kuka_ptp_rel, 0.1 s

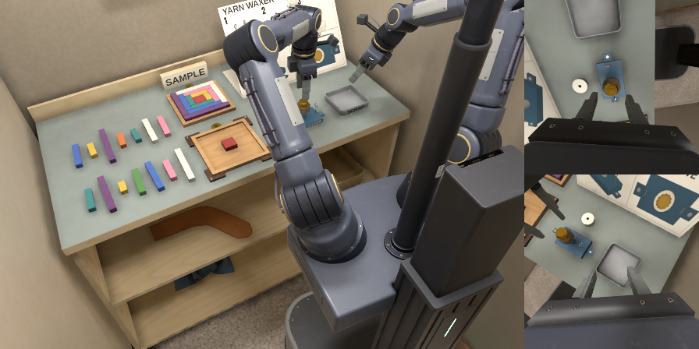R joints -12 17 -12 108 3 34 136, 497 -168 989, 36 31 -88, 64 -77 0, 56. L joints -12 47 26 77 -37 75 128, 507 9 974, 0 0 -100, -99 17 0, 51. Torso joints 492. Camera -449 482 1742, 65 -22 -73, -37 -93 -5

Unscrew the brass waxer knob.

L: PTP_REL {A1 0.11, A2 0.50, A3 -0.39, A4 0.71, A5 -0.28, A6 -1.20, A7 0.30}
L: GRIP(41.5)
